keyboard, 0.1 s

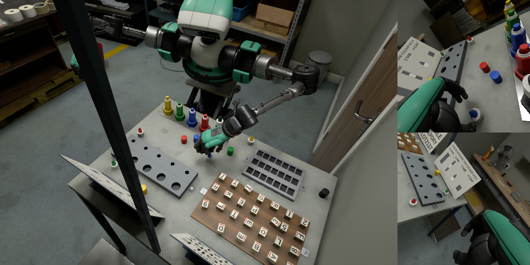R -409 576 787, 0 100 0, 0 0 -100, 17, tips 15 24 124, 15 69 125, 6 43 74, -10 40 66, -22 39 60. L 66 711 549, 0 100 0, 100 0 -1, 46, tips 15 -16 124, 23 -77 125, 6 -78 125, -10 -40 66, -22 -39 60. Base. Camera 1639, 2 75 67, 100 -3 0

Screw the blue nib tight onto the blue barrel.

L> f4 x1 thumb 0 -1 0 index 0 2 0 middle 0 1 0
